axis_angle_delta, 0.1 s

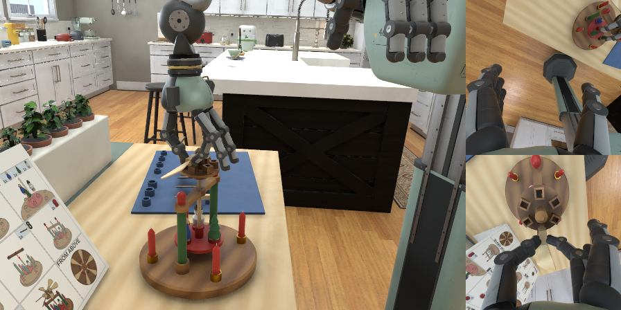R 577 36 257, -4 7 -100, -81 58 7, 5, tips 0 -12 144, 23 78 146, 0 11 146, -23 78 145. L 418 301 478, 0 0 -100, 0 -100 0, 126, tips 0 76 145, 23 -74 147, 0 -74 147, -23 -74 147. Base. Camera 683 680 493, -26 -90 -34, -96 27 3

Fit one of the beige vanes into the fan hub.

right position: 0.0 0.0 -0.1; rotation: -0.39 -0.73 -0.57 0.4; gripper: 0.0; thumb: 0.0 2.6 -1.5; index: 0.0 0.0 0.0; middle: 0.0 -4.2 -3.1; ring: 0.0 0.0 0.0
left position: 0.0 0.0 0.0; rotation: 0.57 -0.81 0.14 0.1
base: 0.0 0.0 0.0
